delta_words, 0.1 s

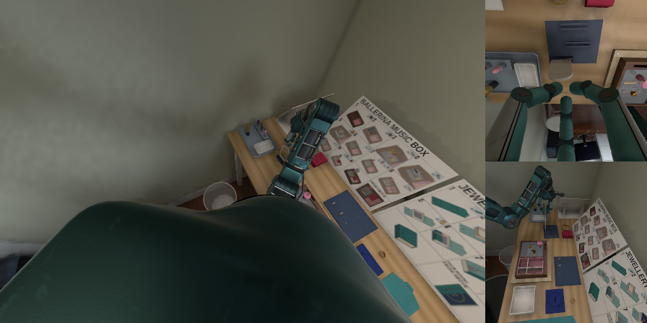R 218 572 406, -7 100 -4, -6 -5 -100, 13, tips 0 -15 153, 13 7 153, -13 8 153. Base. Camera 1527, 0 88 48, 100 0 0

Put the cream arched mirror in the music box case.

R left 10 down 18 away 10 ccw 1 close 1t500500500i500500500m500500500 B500500500
